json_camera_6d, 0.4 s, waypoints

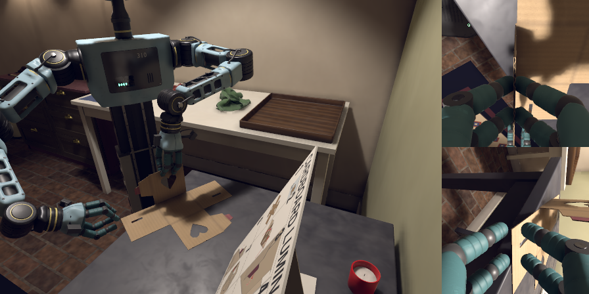R -319 211 786, 75 17 64, 36 -91 -19, 12, tips 19 -15 131, 19 13 131, -19 13 131, -19 -14 131. L -167 76 847, -13 93 34, 55 35 -75, 0, tips 19 5 130, 19 -7 130, -19 -7 130, -19 5 131. Base. Camera 567, -3 -88 -47
{"right": {"position": [-0.319, 0.211, 0.786], "rotation": [-0.556, -0.376, 0.742, 0.365, -0.912, -0.189], "gripper": 0.012, "thumb": [0.019, -0.015, 0.131], "index": [0.019, 0.013, 0.131], "middle": [-0.019, 0.013, 0.131], "ring": [-0.019, -0.014, 0.131]}, "left": {"position": [-0.167, 0.076, 0.847], "rotation": [0.822, -0.093, 0.562, 0.555, 0.351, -0.754], "gripper": 0.000, "thumb": [0.019, 0.005, 0.130], "index": [0.019, -0.007, 0.130], "middle": [-0.019, -0.007, 0.130], "ring": [-0.019, 0.005, 0.131]}, "base": [0.000, 0.000, 0.000]}

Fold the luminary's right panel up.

{"right": {"position": [-0.315, 0.245, 0.813], "rotation": [-0.547, -0.384, 0.744, 0.211, -0.923, -0.321], "gripper": 0.013, "thumb": [0.019, -0.015, 0.131], "index": [0.019, 0.014, 0.131], "middle": [-0.019, 0.014, 0.131], "ring": [-0.019, -0.015, 0.131]}, "left": {"position": [-0.166, 0.082, 0.849], "rotation": [0.822, -0.100, 0.560, 0.555, 0.357, -0.751], "gripper": 0.000, "thumb": [0.019, -0.012, 0.120], "index": [0.019, 0.019, 0.114], "middle": [-0.019, 0.019, 0.114], "ring": [-0.019, -0.021, 0.114]}, "base": [0.000, 0.000, 0.000]}
